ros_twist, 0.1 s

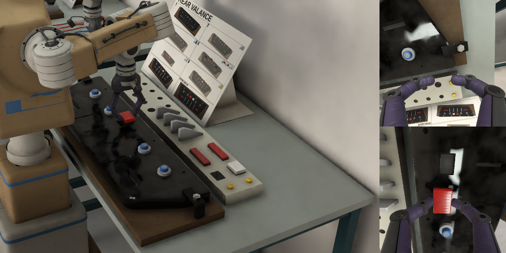R 312 -19 78, 0 0 -100, -100 -1 0, 28, tips 0 -23 145, 0 21 146. L 337 301 141, 0 0 -100, 17 98 0, 26, tips 0 22 130, 0 -21 130. Base. Camera -335 -1500 1031, 43 73 -52, 87 -49 4

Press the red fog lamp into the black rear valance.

right_twist: {linear: {x: -0.015, y: 0.043, z: -0.013}, angular: {x: 0.00, y: 0.00, z: 0.00}}
right_gripper: {position: 0.013}
right_thumb: {thumb_x: 0.000, thumb_y: 0.000, thumb_z: 0.000}
right_index: {index_x: 0.000, index_y: 0.000, index_z: 0.000}
left_twist: {linear: {x: 0.000, y: 0.000, z: 0.000}, angular: {x: 0.00, y: 0.00, z: 0.00}}
left_gripper: {position: 0.026}
left_thumb: {thumb_x: 0.000, thumb_y: 0.000, thumb_z: 0.000}
left_index: {index_x: 0.000, index_y: 0.000, index_z: 0.000}
cmd_vel: {linear: {x: 0.000, y: 0.000}, angular: {z: 0.00}}
